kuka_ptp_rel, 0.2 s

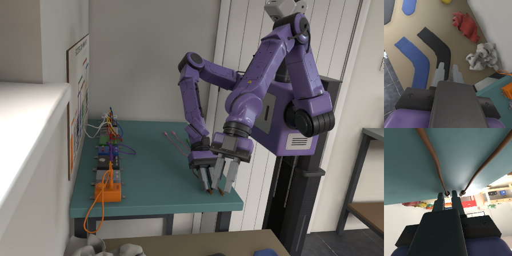R joints 110 3 53 103 -35 -10 141, 378 178 839, -6 71 -70, -100 -8 0, 20. L joints 162 -14 -27 124 16 -21 28, 466 445 993, 34 42 -84, 77 -64 -1, 20. Torso joints 685. Base. Camera 777 1058 1349, -32 -90 -31, -95 30 11

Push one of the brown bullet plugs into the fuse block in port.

R: PTP_REL {A1 -0.06, A2 -0.04, A3 0.02, A4 -0.09, A5 0.02, A6 -0.07, A7 0.00}
R: GRIP(0.3)
